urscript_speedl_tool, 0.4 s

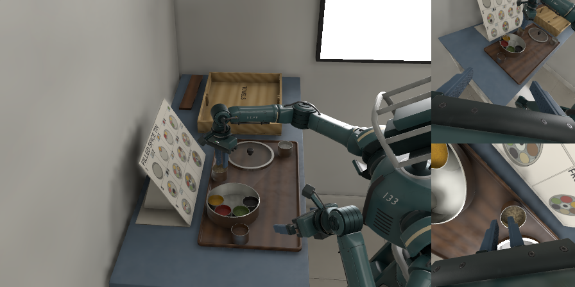R -9 1164 1572, 1 100 -1, -77 1 64, 19. L 184 952 1028, -41 60 68, 85 0 52, 110. Base. Camera 1257, -2 57 82, 100 3 0

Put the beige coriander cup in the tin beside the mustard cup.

speedl(in_tool([-0.016, 0.039, 0.008, 0.00, 0.00, 0.00]), a=5) # right
rq_move(211) # right
speedl(in_tool([0.000, 0.000, 0.000, 0.00, 0.00, 0.00]), a=5) # left
rq_move(0) # left
set_base([0.000, 0.000, 0.000])
